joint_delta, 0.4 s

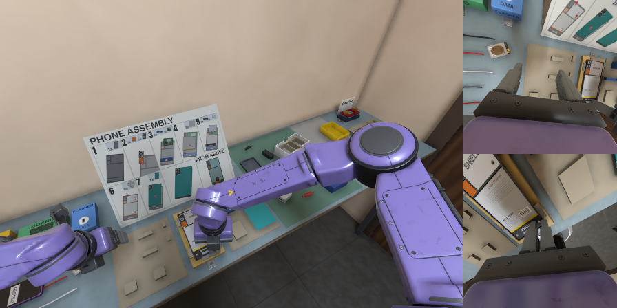R joints 105 21 58 106 77 71 70, 430 -39 833, 2 1 -100, -16 -99 -1, 9. L joints 141 55 26 137 47 57 85, 455 225 909, 49 -3 -87, 22 -96 15, 70. Torso joints 726. Base. Camera 132 -19 1449, 73 -17 -66, -22 -97 0

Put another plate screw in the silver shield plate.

R506504502503504505496501 L501500500500500500500500 B500500500
